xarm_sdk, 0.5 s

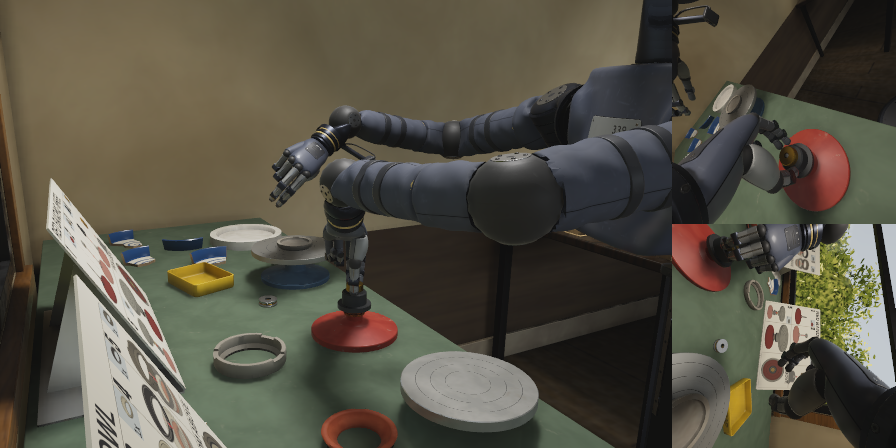R 620 -337 209, 65 -14 -75, 28 96 7, 44, tips 15 17 124, 24 76 125, 6 76 125, -10 41 65, -22 39 59. L 500 -105 98, 1 1 -100, 19 98 1, 36, tips 15 -21 124, 23 -72 125, 6 -73 125, -10 -40 66, -21 -39 59. Base. Camera 644 800 434, -12 -96 -24, -99 12 0
right.set_servo_cartesian([619.8, -336.8, 208.7, 174.7, 41.5, 160.3])
right.set_gripper_position(386)
right.move_thumb(14.8, 17.4, 124.2)
right.move_index(24.3, 75.9, 124.9)
right.move_middle(6.4, 75.9, 125.4)
right.move_ring(-10.0, 40.6, 65.4)
right.move_little(-21.7, 39.4, 59.4)
left.set_servo_cartesian([500.2, -104.8, 98.0, 179.6, 0.3, 169.3])
left.set_gripper_position(318)
left.move_thumb(15.3, -21.5, 124.1)
left.move_index(23.4, -71.9, 125.4)
left.move_middle(5.7, -72.9, 125.2)
left.move_ring(-9.9, -40.4, 66.0)
left.move_little(-21.5, -39.0, 59.5)
base.move(0.0, 0.0, 0.0)

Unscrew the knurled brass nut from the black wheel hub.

right.set_servo_cartesian([619.8, -337.1, 208.7, 174.6, 41.5, 160.3])
right.set_gripper_position(385)
right.move_thumb(14.8, 17.8, 123.7)
right.move_index(24.3, 76.6, 124.9)
right.move_middle(6.4, 75.8, 125.4)
right.move_ring(-10.0, 40.6, 65.2)
right.move_little(-21.4, 39.4, 58.7)
left.set_servo_cartesian([499.4, -105.7, 97.6, 179.8, 0.0, 114.3])
left.set_gripper_position(316)
left.move_thumb(15.4, -21.5, 124.1)
left.move_index(23.4, -71.8, 125.4)
left.move_middle(5.7, -72.4, 125.2)
left.move_ring(-10.0, -40.7, 65.3)
left.move_little(-21.3, -39.0, 59.5)
